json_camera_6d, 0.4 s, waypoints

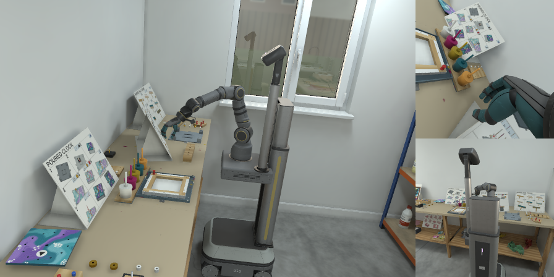R -214 -11 1833, -22 90 38, -91 -5 -41, 23, tips 12 21 104, 18 57 105, 4 58 105. Base. Camera 1625, 9 -94 -34
{"arm": {"position": [-0.214, -0.011, 1.833], "rotation": [0.347, 0.434, -0.831, -0.911, -0.052, -0.408], "gripper": 0.023, "thumb": [0.012, 0.021, 0.104], "index": [0.018, 0.057, 0.105], "middle": [0.004, 0.058, 0.105]}, "base": [0.000, 0.000, 0.000]}

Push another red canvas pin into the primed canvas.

{"arm": {"position": [-0.171, -0.059, 1.981], "rotation": [0.053, 0.407, -0.912, -0.981, -0.150, -0.124], "gripper": 0.023, "thumb": [0.012, 0.021, 0.104], "index": [0.018, 0.057, 0.105], "middle": [0.004, 0.058, 0.105]}, "base": [0.000, 0.000, 0.000]}
